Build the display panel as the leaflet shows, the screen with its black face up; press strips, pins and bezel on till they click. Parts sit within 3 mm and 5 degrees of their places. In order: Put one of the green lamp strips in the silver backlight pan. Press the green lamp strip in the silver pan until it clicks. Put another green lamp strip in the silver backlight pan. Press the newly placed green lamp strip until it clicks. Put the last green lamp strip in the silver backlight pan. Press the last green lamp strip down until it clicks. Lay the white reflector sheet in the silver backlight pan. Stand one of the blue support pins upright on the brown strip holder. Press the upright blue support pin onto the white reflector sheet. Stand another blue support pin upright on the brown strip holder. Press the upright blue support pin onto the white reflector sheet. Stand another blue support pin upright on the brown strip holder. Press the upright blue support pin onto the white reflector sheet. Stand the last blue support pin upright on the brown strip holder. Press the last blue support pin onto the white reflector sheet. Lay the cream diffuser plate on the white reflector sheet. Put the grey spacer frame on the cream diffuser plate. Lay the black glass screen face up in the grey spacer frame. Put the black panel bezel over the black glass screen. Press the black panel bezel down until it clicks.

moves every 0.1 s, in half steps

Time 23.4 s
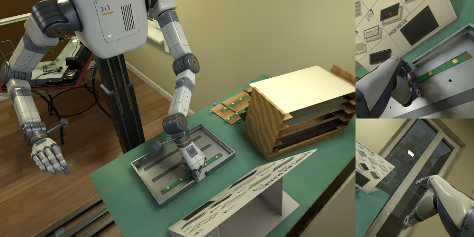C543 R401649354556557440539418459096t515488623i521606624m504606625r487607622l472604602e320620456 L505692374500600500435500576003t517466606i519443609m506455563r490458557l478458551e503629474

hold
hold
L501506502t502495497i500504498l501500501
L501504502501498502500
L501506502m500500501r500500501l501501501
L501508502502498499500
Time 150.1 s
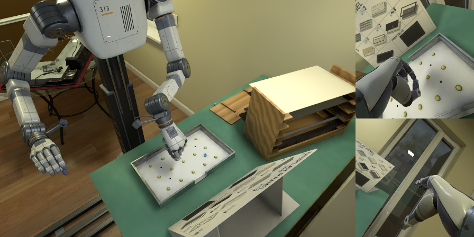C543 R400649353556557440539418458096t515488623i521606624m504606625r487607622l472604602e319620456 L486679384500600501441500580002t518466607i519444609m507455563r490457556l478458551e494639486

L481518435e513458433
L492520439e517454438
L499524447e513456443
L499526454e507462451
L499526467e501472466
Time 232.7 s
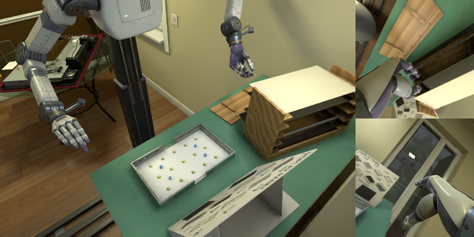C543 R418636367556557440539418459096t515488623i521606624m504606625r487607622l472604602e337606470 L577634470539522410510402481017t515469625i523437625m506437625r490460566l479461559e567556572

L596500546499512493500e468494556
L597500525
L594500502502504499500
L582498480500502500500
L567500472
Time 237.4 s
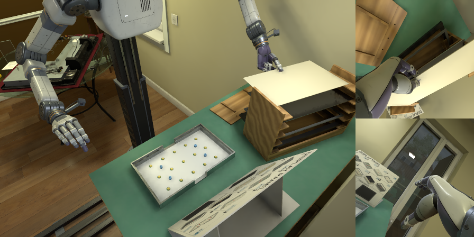C543 R418636367556557440539418459096t515488623i521606624m504606625r487607622l472604602e337606469 L606633467536503407501400497000t515457624i524446625m506446625r491459558l479460553e566560573

L490498526489500496500i494521489r499499499l500499498
L489498527489500496500
L491496528491500495500
L490498529492500496500r500499499e484500525
L492496525492500496500e486498521
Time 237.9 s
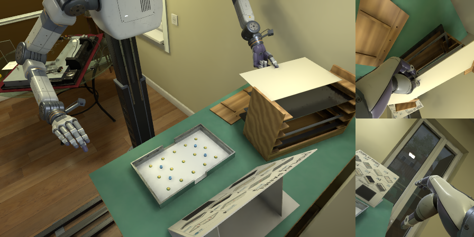C543 R418636367556557440539418459096t515488623i521606624m504606625r487607622l472604602e337606469 L603633474536495407498400505000t515457624i524446625m506446625r490458556l478459551e561563581

L490496523493500498500e485500523
L492500525495500497500e483504524
L490498526493500495500e486496521
L484498538492500496500
L480496549493500498500
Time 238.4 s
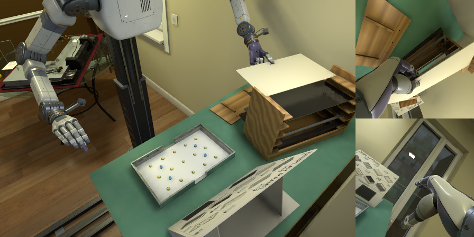C543 R418636367556557440539418459096t515488623i521606624m504606625r487607622l472604602e337606470 L600632483536489407495401510000t515457624i524447625m506446624r490458556l478459551e558560586

L471496557493502498500
L464496560
L449504549494500499500
L431512517
L415520486
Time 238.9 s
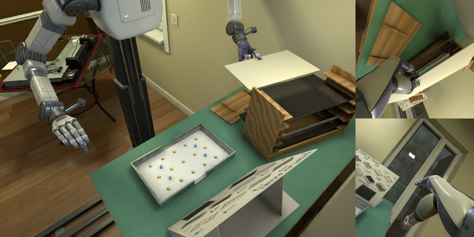C543 R418636367556557440539418459096t515488623i521606624m504606625r487607622l472604602e337606470 L587633492536486408495401513000t515457624i524447625m506446624r490458556l478459551e560548584

L411522472
L408520466500498500500
L407516464500494500500
L403512462500492500500
L401508459499488498500
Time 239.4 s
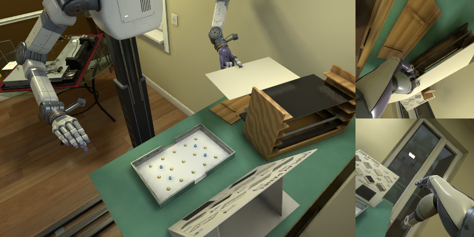C543 R418636367556557440539418459096t515488623i521606624m504606625r487607622l472604602e337606470 L564638484540486410494401513000t515457624i524447625m506446624r490458556l478459551e556564588

L398504456499484498500i494521489m498519489r500499500l500499500
L397502455500482500500
L400500452500482500500
L402500448500482500500
L405498443499484498500
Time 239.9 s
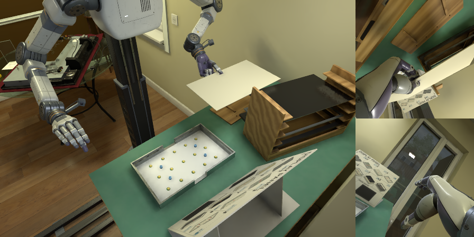C543 R418636367556557440539418459096t515488623i521606624m504606625r487607622l472604602e337606470 L539639472555487417493401511000t515457624i524447625m507446625r490457556l478458551e541597586

L409498437499486498500
L413500434499488498500
L415502430500490500500
L417502428500490500500
L418502427500492500500
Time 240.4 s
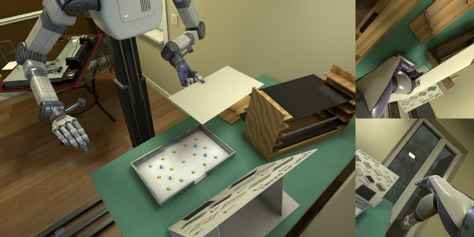C543 R418636367556557440539418458096t515488623i521606624m504606625r487607622l472604602e337606470 L518639455563486423491401510000t515457624i524447625m507446625r490457556l478458551e518625568

L418502427500492500500
L420502426497492500500
L424506428500492500500
L432514429501496502500
L443526433504500505500
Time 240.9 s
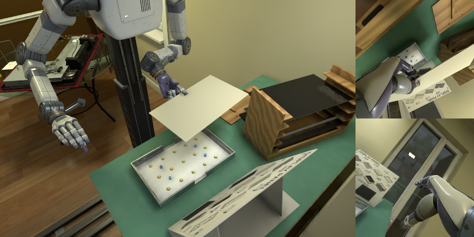C543 R418636367556557440539418458096t515488623i521606624m504606625r487607622l472604602e337606470 L499641437567487427491401509000t515457624i524447625m507446625r490457556l478458551e496635545

L457536437505502506500
L467542439508506507500
L472546440509508508500
L474548442509508508500
L472548443509508508500e500494439
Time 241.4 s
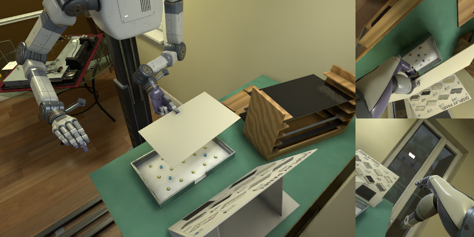C543 R418636367556557440539418459096t515488623i521606624m504606625r487607622l472604602e337606470 L490653421564497424498400502000t515457624i524447625m507446625r490457556l478458551e489636531

L471548441509508508500e519490428
L472546440509508508500e531486421
L477542446509508508500e530484425
L482534458507506505500e525486439
L487522474504504505500e517488458
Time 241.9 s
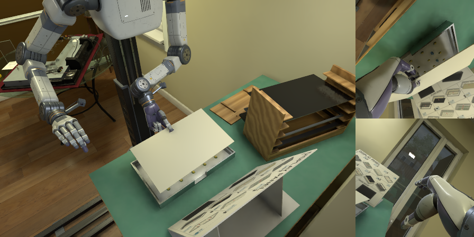C543 R418636367556557440539418458096t515488623i521606624m504606625r487607622l472604602e337606470 L484664408560506420503400495000t515457624i524447625m507446625r490457556l478458551e494633513

R498498501 L494510489
Lt507459474
hold
L500498500
hold
hold
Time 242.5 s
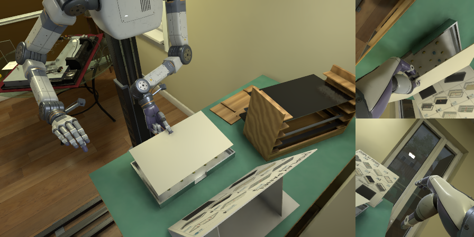C543 R418636367556557440539418459096t515488623i521606624m504606625r487607622l472604602e337606470 L483665407559507420504400494000t515457624i524447625m507446625r490457556l478458551e496632510

L500506500e505498493
L499514498499500498500e510496490
L499524498e516494485
L500528497497500500500e518492481
L500526497497500500500e517492483
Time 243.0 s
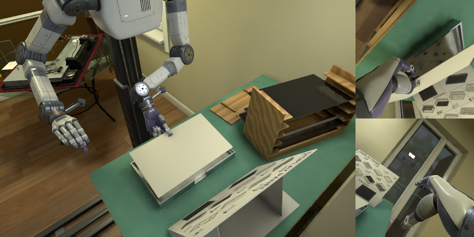C543 R418636367556557440539418459096t515488623i521606624m504606625r487607622l472604602e337606470 L483669407560506420504400495000t515457624i524447625m507446625r490457556l478458551e498631507

L500520497497500500500e512494486
L500510500e507498492
hold
hold
hold
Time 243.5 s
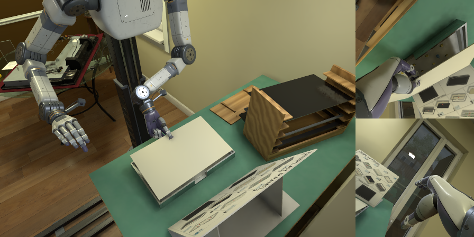C543 R418636367556557440539418459096t515488623i521606624m504606625r487607622l472604602e337606470 L483671407560506420504400496000t515457624i524447625m507446625r490457556l478458551e500630506

L500502500
L500506500e508496491
L500510500498500501500e511494488
L501512502e511494488
L502516499e508494488
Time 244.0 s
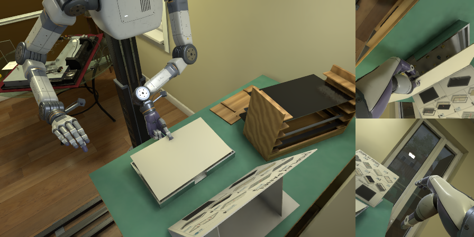C543 R418636367556557440539418459096t515488623i521606624m504606625r487607622l472604602e337606470 L483673407560506420505400496000t515457624i524447625m507446625r490457556l478458551e502629504

L503518497e507494487
L503516495501500502500e509492485
L503512495504500505500e510490484
L500514497509500508500e515488480
L500518500514500512500e518486478
